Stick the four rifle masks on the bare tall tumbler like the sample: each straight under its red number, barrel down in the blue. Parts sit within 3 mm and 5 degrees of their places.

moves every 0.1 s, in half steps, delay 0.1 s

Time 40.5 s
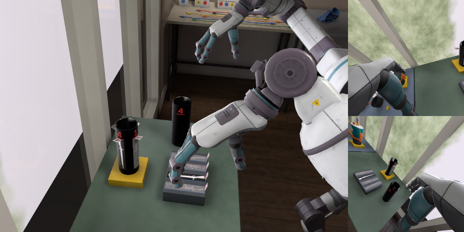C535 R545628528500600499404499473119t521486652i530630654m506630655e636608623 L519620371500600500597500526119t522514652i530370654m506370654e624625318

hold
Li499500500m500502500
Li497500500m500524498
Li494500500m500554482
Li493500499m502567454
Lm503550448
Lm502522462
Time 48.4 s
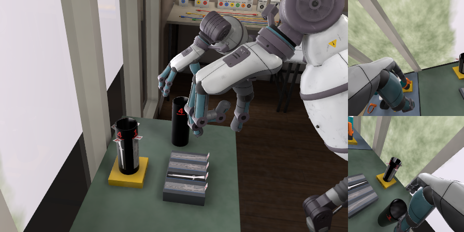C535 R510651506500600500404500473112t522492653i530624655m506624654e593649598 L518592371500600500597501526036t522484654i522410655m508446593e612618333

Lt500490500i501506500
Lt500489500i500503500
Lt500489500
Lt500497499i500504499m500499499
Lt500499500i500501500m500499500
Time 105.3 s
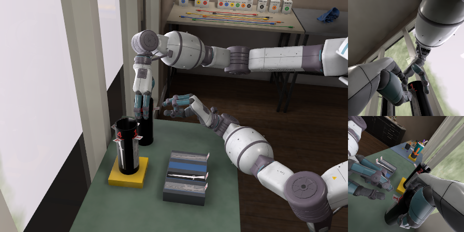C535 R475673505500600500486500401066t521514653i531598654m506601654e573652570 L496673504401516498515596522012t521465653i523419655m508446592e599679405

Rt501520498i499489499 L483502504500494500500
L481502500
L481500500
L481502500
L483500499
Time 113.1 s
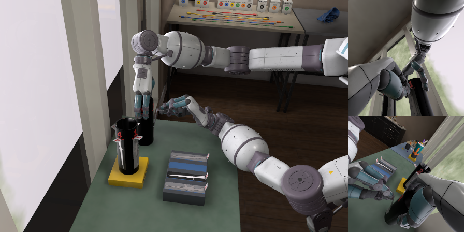C535 R475673505500600500486500401066t522514654i530599654m505601654e573652570 L493674504401515493513596523000t521450652i525435654m509444578e599679410

L503504501t502494498i501505498
L502504499
L502504499
L500504500
L501504502
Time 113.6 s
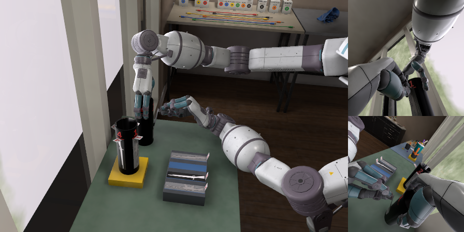C535 R475673505500600500486500401066t522514654i530599654m506601654e573652570 L494675504401515493513596523000t521450652i525433654m509444578e599680410

L503504501
hold
L502502499
hold
L503502501
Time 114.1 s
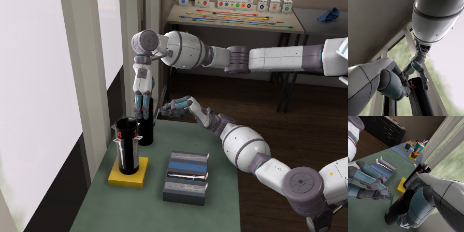C535 R475673505500600500486500401066t522514654i530599654m506601654e573652570 L495675504401515493513596523000t521450653i525433654m509444578e600680410

hold
L502502499
L502502499
hold
L503502501
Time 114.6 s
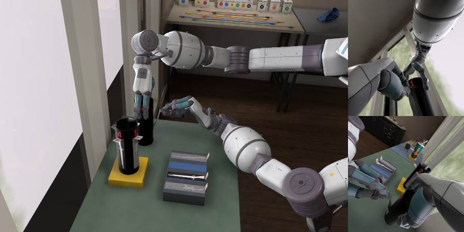C535 R475673505500600500486500401066t522514654i530599654m506601654e573652570 L496676504401515493513596523000t521450652i525434654m509444578e600681409

L503502501
hold
hold
hold
hold
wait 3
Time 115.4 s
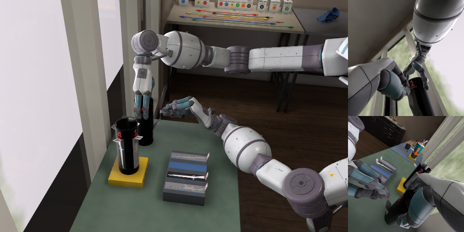C535 R475673505500600500486500401066t522514654i530599654m506601654e573652570 L496676504401515493513596523000t521450652i525434654m509444578e600681409

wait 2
L500502500
L502502499
L503502501
Rt499520498 L503502501
L504502500
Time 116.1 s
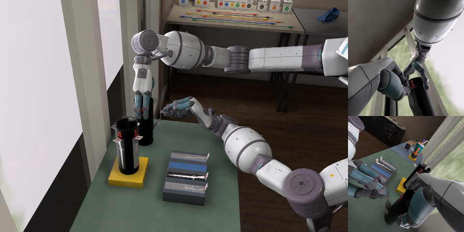C535 R475673505500600500486500401066t522514654i530599654m506601654e573652570 L497676504401515493513596523000t521450652i525434654m509444578e600681409

L504502500
L504502500
L504504500
hold
L502502499
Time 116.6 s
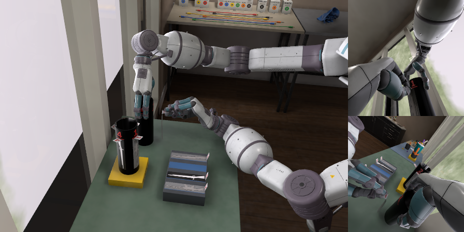C535 R475673505500600500486500401066t522514654i530599654m505601654e573652570 L498676504401515493513596523000t521450652i525434654m509444578e601682408

L503502498
L504504500
L504504500
hold
L503502501
